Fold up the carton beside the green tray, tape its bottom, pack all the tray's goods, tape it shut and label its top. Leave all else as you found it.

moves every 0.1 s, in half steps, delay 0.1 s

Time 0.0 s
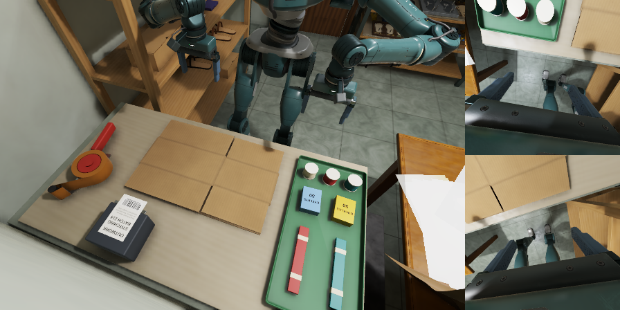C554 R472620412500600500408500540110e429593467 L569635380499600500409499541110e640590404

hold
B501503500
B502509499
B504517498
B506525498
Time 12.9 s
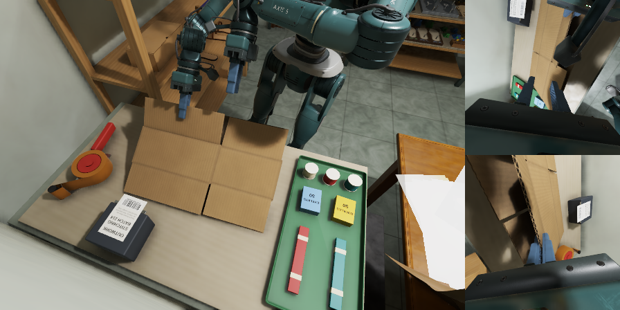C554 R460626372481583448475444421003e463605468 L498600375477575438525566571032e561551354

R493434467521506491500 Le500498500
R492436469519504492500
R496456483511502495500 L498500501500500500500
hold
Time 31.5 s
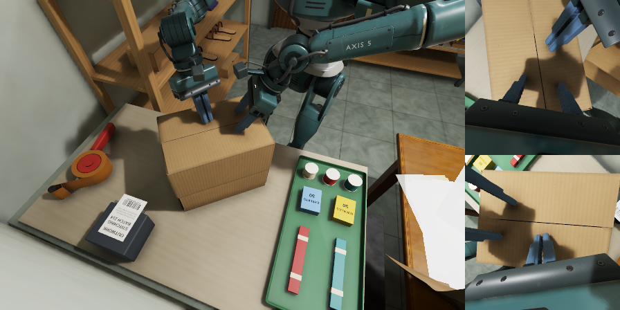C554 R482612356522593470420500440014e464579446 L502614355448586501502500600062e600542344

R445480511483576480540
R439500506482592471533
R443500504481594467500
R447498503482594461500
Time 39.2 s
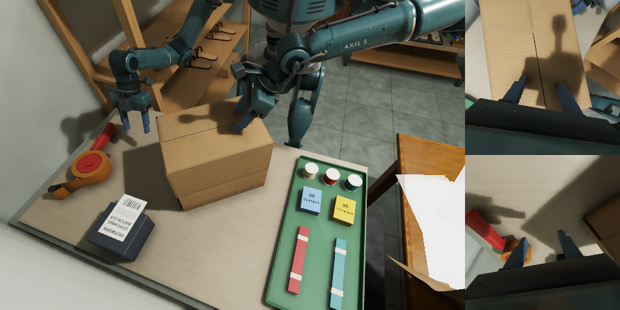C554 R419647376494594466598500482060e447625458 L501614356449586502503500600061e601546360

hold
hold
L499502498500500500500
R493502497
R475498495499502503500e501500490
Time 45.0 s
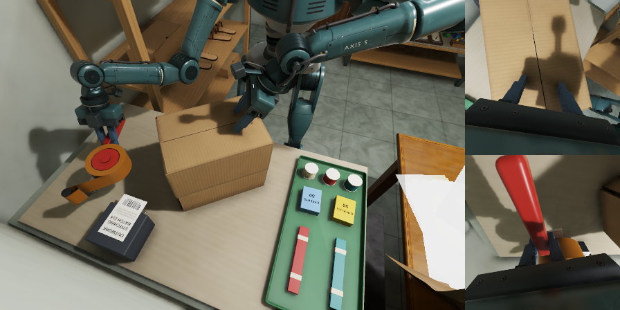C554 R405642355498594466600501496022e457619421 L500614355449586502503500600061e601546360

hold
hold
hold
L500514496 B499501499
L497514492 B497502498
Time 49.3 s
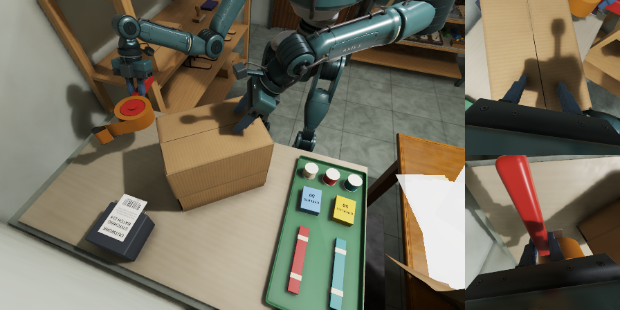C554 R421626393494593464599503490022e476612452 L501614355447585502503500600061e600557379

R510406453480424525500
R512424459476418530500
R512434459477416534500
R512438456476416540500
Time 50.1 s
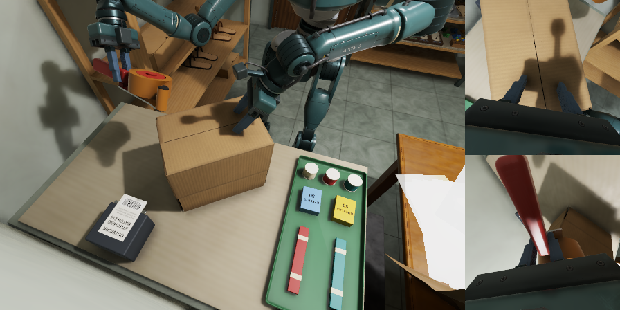C554 R427596373507577436533559574022e466599449 L500614355447585502503500600061e600557379

R516448444468428554500
R515452443467430555500
R519454440464432559500
R519456440463436560500
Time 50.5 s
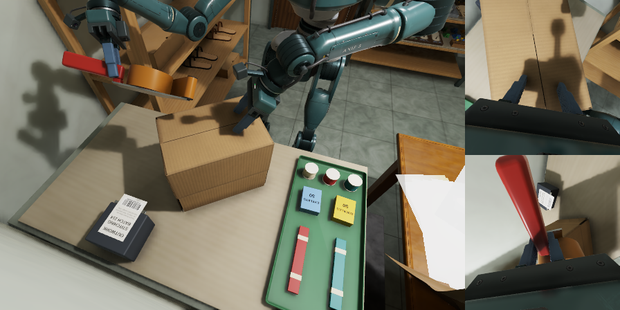C554 R430585361514564425467575558022e464594447 L500614355447585502503500600061e600557379

R519458438462438563500
R519458438461440565500
R520458435461446568500
R520454432459448569500
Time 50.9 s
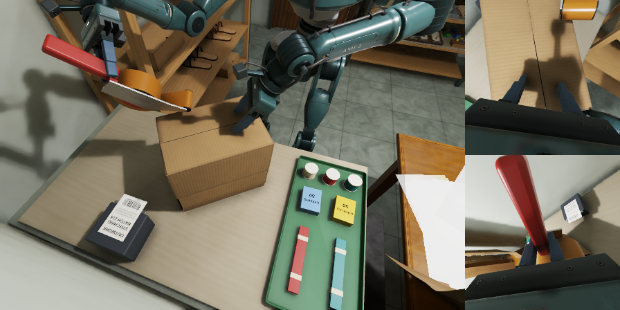C554 R434577348521550416418556512022e464587443 L500614355447585502503500600061e600557379

R523452428457452570500
R521456429459456569500
R523482428464466559500
R522508431473476543500
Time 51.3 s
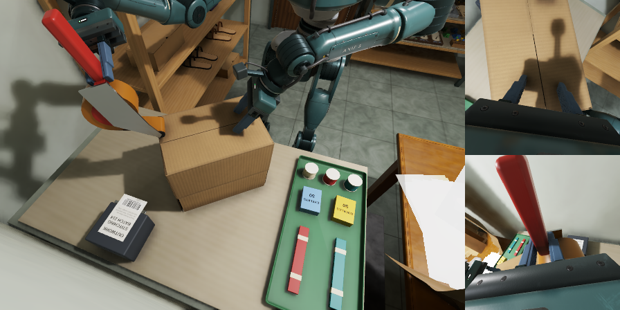C554 R439569333528536411404509473022e467577436 L500614355447585502503500600061e600557379

R516516454487486525500
R505504482497496509500
R499500498
hold
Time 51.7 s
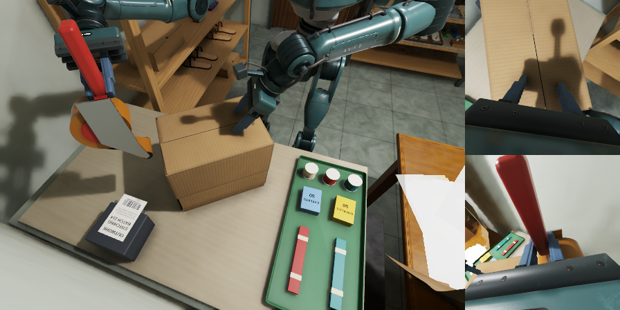C554 R441571327529534411405496468022e469572434 L501614355447585502503500600061e600557379

hold
hold
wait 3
R503536501501498502500
R508566502
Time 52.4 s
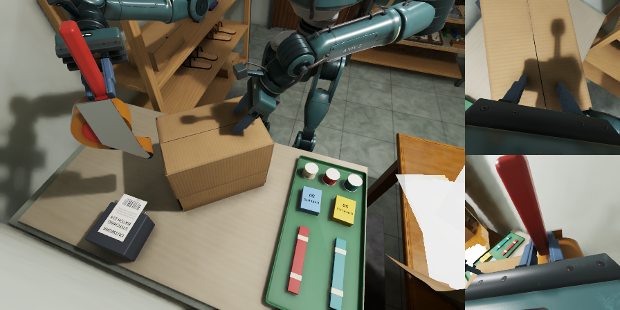C554 R441573327530534411406496467022e469573434 L501614355447585502503500600061e600557379

R520566506
R530536509
R523514509
R509504503
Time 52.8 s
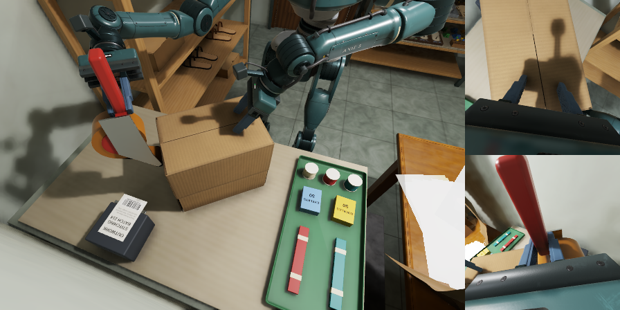C554 R446583329529535411406496467022e471586436 L501614355447585502503500600061e600557379

hold
hold
R504500500
R508498502
R511498502501498497500
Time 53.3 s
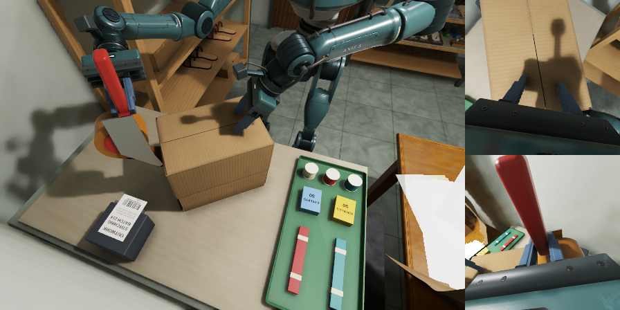C554 R446583329529535411406495467022e471587437 L501614355447585502503500600061e600557379

R511498502
R510492501
R507478500
R504464500
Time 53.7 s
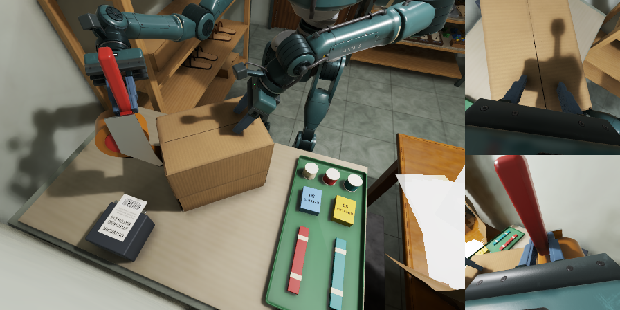C554 R447582330529535411406493467022e471588437 L501614355447585502503500600061e600557379

R504460500
R504460500
R506462501
R503462501
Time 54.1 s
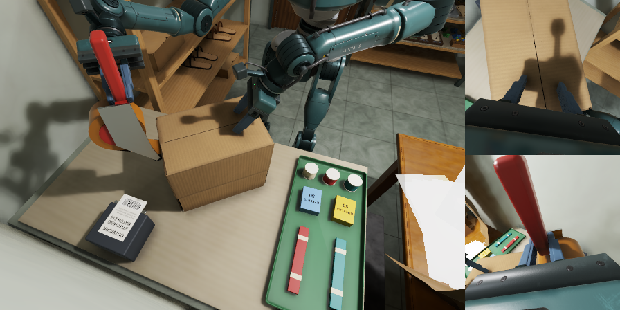C554 R447574330529535411406493467022e470583436 L501614355447585502503500600061e600557379

R501460497
R501468497
hold
hold
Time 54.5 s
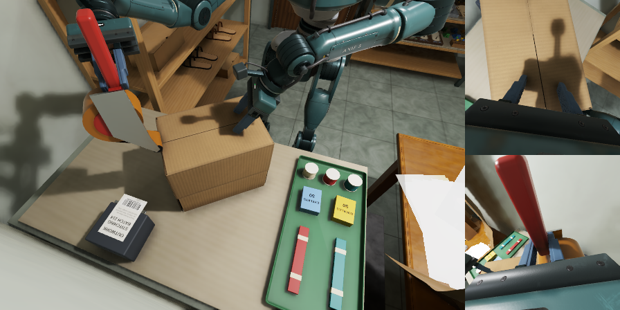C554 R448567329531535411406497466022e470578434 L501614355447585502503500600061e600557379

hold
R501500502
R510504505498500504500
R519510507497500507500
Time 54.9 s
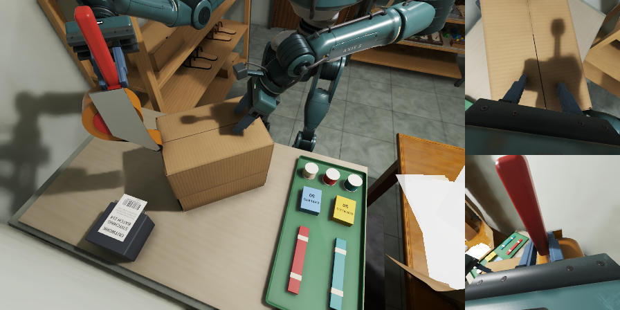C554 R448567330530535411406496466022e470580435 L501614355447585502503500600061e600557379

R522510508498500508500
R524510508498500508500
R527510509498500508500
R529510508499498510500
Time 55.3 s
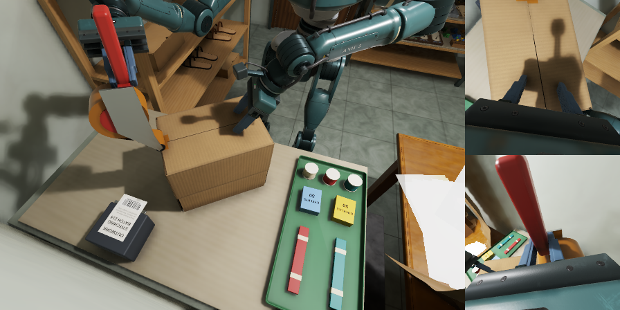C554 R453567332528533410406489467022e471588437 L501614355447585502503500600061e600557379

R529508508499498510500 L502516499
R529508508499498510500
R529508508498500511500
R529508508498500511500
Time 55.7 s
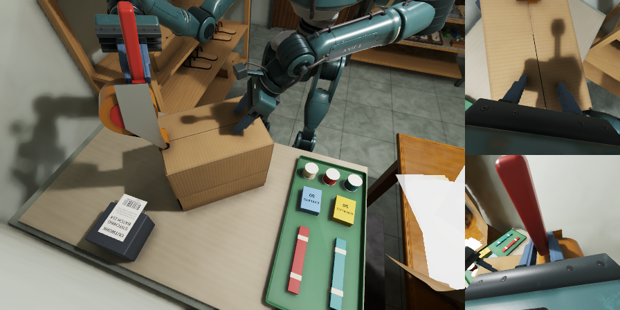C554 R459567334525534409408480467022e472593439 L500614355447585502503500600061e600557379

R529506508497500509500
R529506508497500509500
R530506507498498511500
R522506505498498508500
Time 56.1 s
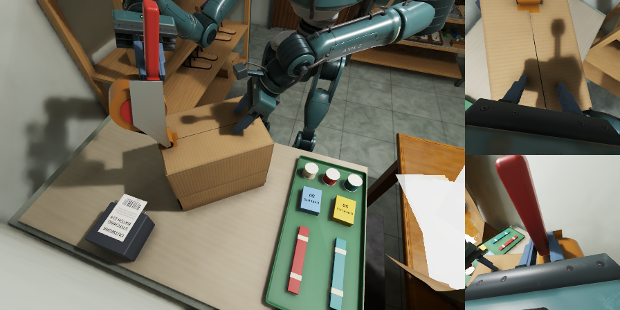C554 R465567337522533408410472468022e473598441 L500614355447585502503500600061e600557379

R510504501
hold
hold
L511488488500506504460
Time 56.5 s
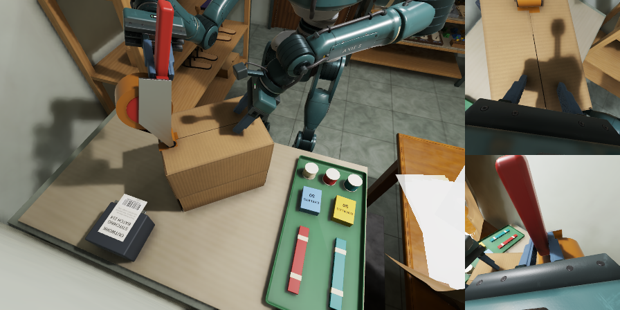C554 R467568337522533408411469468022e473598441 L500614355447585502503500600061e600557379

R503504498498500501500 L521466474503512512460
R523510506496500512500 L534464454506522527460
R546518516491500523500 L546486442506528534460
R557524518490500528500 L547508441504526536460
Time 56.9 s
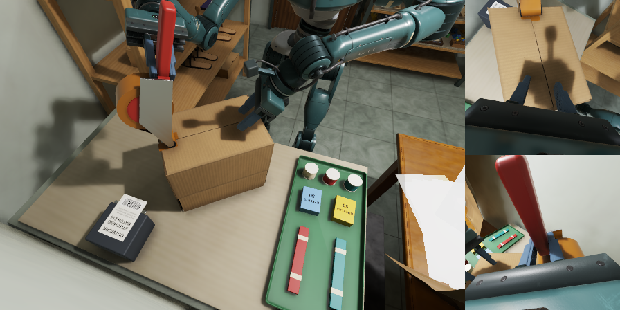C554 R470568338519532407413462469022e474602443 L506608349437577511515498599038e609564377

R560528519491500527500 L539520453503522531466
R557528518492500524500 L521538474502514518500
R557528518494500523500 L506546491
R557532518494498523500 L497532499
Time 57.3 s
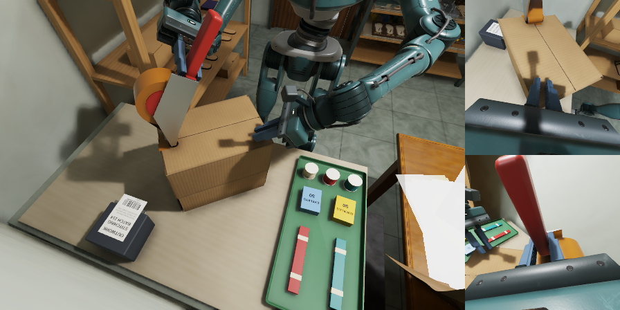C554 R482572342512528405424441474022e477610449 L512613340426564522528500596002e610574377

R554538517492498524500
R552544514492500524500 L502528499
R549546513494500523500
R549546513494498520500
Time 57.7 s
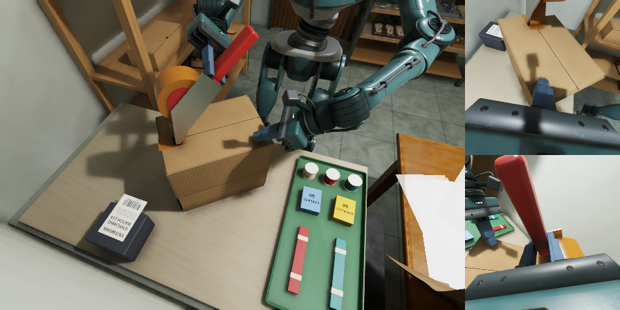C554 R493578347506522403439423479022e480618455 L512613340425562521528501596000e610574377

R548548512494498520500
R549548513494500520500
R549546513495500522500
R549544513495500522500
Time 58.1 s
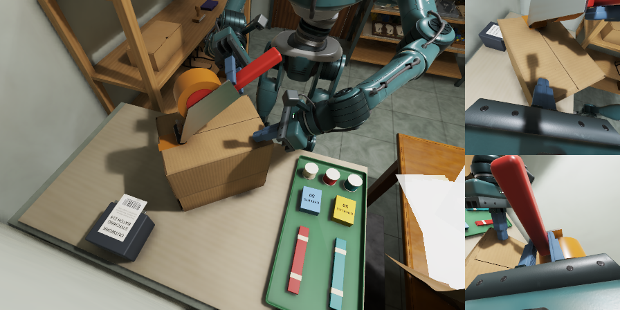C554 R504586350502515401456411485023e485624462 L512613340425562521528501596000e610574377

R546542513494500520500e536530527
R532528508498498511500 Le496498500
hold
hold
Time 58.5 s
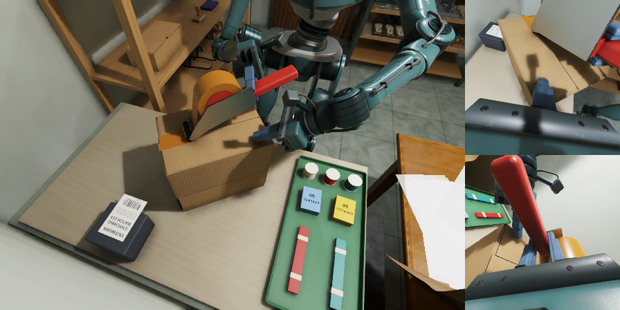C554 R512592353501511401470405490023e489628466 L512613340425562521528501596000e610573377

hold
hold
Re473488496
Re446472494
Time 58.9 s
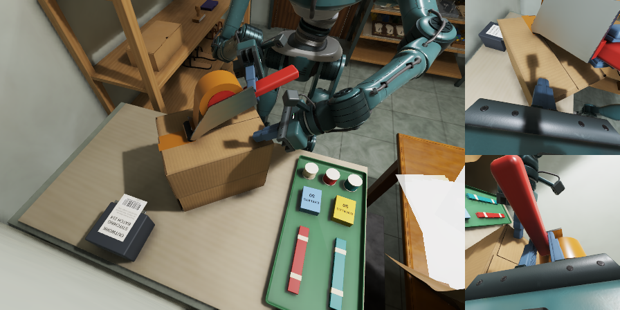C554 R512592353501511401470405489023e487627466 L512613340425562521528501596000e610574377

Re434460493
Re434456490
Re439452490
Re451458491
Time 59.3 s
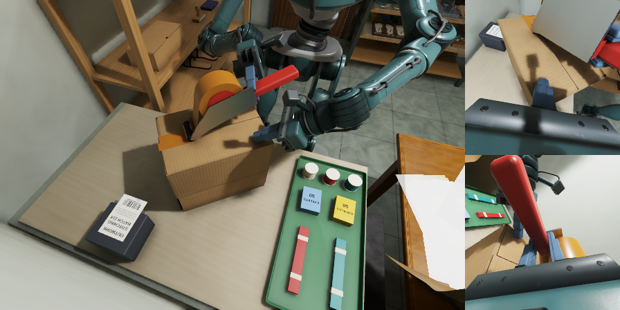C554 R512592353501511401470405489023e473618464 L512613340425562521528501596000e610574377

hold
Re492492498
hold
hold
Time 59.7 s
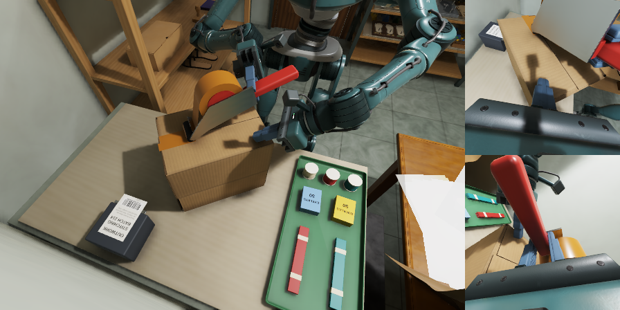C554 R511592353501511401470405489023e470615464 L512613340425562521528501596000e610574377

hold
R518506502
R540508510
R560508519
R565506520503500493500
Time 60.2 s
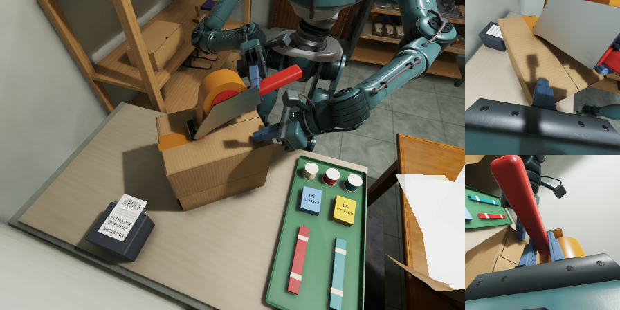C554 R517592355501511401471405490023e474618463 L512613340425562521528501596000e610574377

R568506520
R570506519
R568506520
R568506520
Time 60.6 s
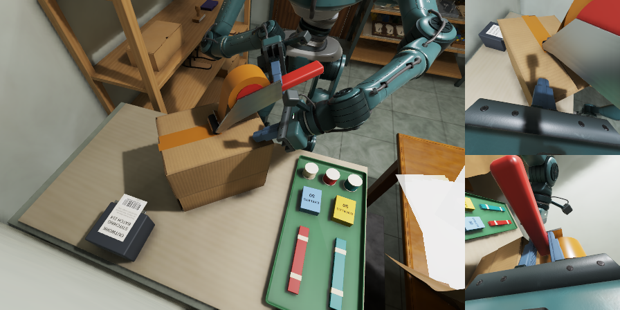C554 R531592360500510401470405490023e484623460 L512613340425562521528501596000e610574377

R568506520
R568506520e550514485
R568506520e550512485
R565506520
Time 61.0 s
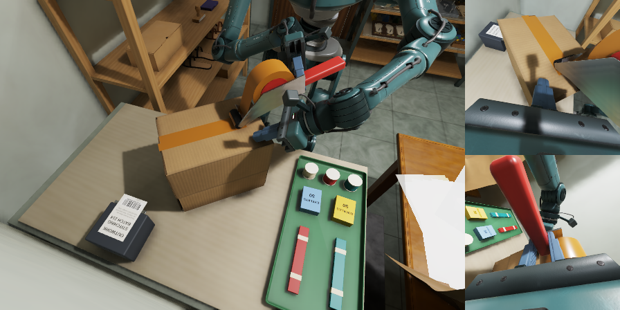C554 R545593365500510401470405490023e494626457 L512613340425562521528501596000e610574377

R555506515
R543506511
R534504509
R529504508
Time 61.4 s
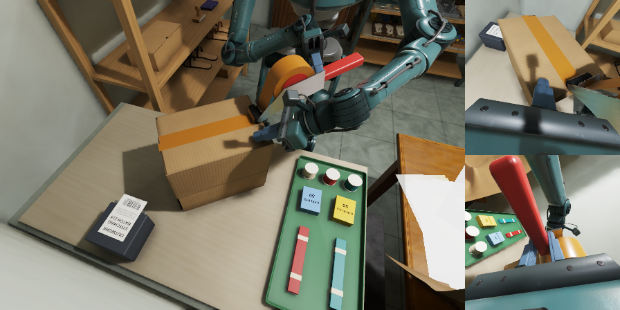C554 R556593369500510401470405490023e502627456 L512613340425562521528501596000e610574377

R518504502
hold
hold
R498496497498500504500
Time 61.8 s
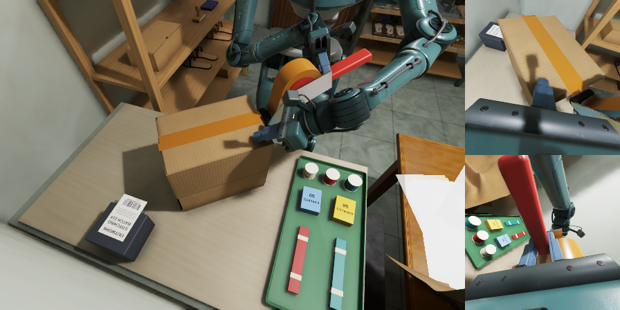C554 R559594370501513401467407488022e504628456 L512613340425562521528501596000e610574377

R498498497
R490500495
R483502492
R486502493
